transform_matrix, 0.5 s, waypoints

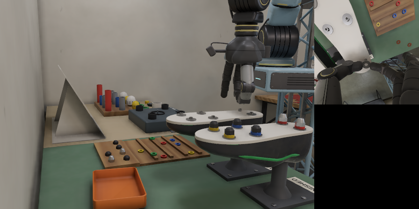R 312 417 194, 0 -5 -100, -7 -100 5, 16, tips 0 -22 158, 30 105 171, 0 18 160, -30 105 171. Camera 526 1162 316, 2 -98 -18, -100 -3 1
matrix: 0.998 -0.070 -0.002 0.312 -0.070 -0.996 -0.051 0.417 0.001 0.051 -0.999 0.194; gripper: 0.016; thumb: 0.000 -0.022 0.158; index: 0.030 0.105 0.171; middle: 0.000 0.018 0.160; ring: -0.030 0.105 0.171

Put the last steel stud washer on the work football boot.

matrix: 0.998 -0.069 -0.002 0.314 -0.069 -0.996 -0.051 0.417 0.002 0.051 -0.999 0.174; gripper: 0.002; thumb: 0.000 -0.019 0.157; middle: 0.000 0.014 0.158
